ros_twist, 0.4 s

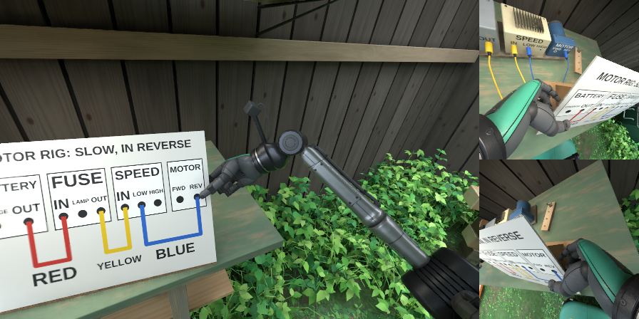R 545 -81 153, -26 86 -44, 87 1 -50, 31, tips 15 15 124, 15 77 125, 6 45 72, -10 40 64, -21 39 57. L 552 311 152, -26 -87 -43, -86 1 50, 30, tips 15 -16 125, 15 -77 126, 6 -45 72, -10 -40 63, -22 -40 57. Base. Head -18 21. Camera 173 -29 463, 81 -29 -52, -30 -95 6

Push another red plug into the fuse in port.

right_twist: {linear: {x: 0.000, y: -0.008, z: 0.001}, angular: {x: 0.00, y: 0.00, z: 0.00}}
right_gripper: {position: 0.030}
right_thumb: {thumb_x: 0.000, thumb_y: 0.000, thumb_z: 0.000}
right_index: {index_x: 0.000, index_y: 0.000, index_z: 0.000}
right_middle: {middle_x: 0.000, middle_y: 0.000, middle_z: 0.000}
right_ring: {ring_x: 0.000, ring_y: 0.000, ring_z: 0.003}
right_little: {little_x: 0.000, little_y: 0.000, little_z: 0.000}
left_twist: {linear: {x: 0.000, y: 0.007, z: 0.001}, angular: {x: 0.00, y: 0.00, z: 0.00}}
left_gripper: {position: 0.029}
left_thumb: {thumb_x: 0.000, thumb_y: 0.000, thumb_z: 0.000}
left_index: {index_x: 0.000, index_y: 0.000, index_z: 0.000}
left_middle: {middle_x: 0.000, middle_y: 0.002, middle_z: 0.003}
left_ring: {ring_x: 0.000, ring_y: 0.000, ring_z: 0.006}
left_little: {little_x: 0.000, little_y: 0.002, little_z: 0.003}
cmd_vel: {linear: {x: 0.000, y: 0.000}, angular: {z: 0.000}}
head: {pan: 0.00, tilt: 0.00}
